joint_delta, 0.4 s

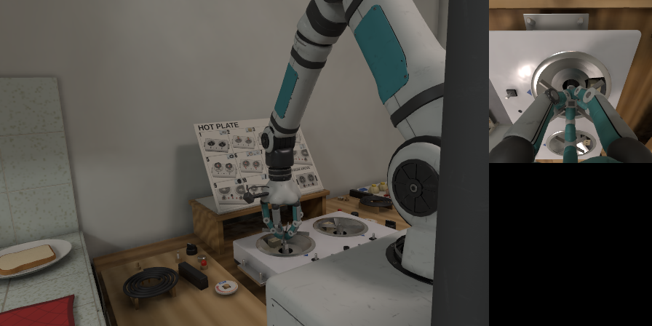R joints 8 24 117 -1 39 46, 521 -68 103, 0 -1 -100, 60 -80 1, 17, tips 0 -6 146, 9 0 147, 11 14 145, -15 21 146, -14 -4 146. Torso joints 694. Base. Camera -157 409 446, 86 -47 -18, -49 -87 -5

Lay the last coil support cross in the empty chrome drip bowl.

R493513496479498524485t500511494i483503489m492490493r509488493l515504491 B500500500
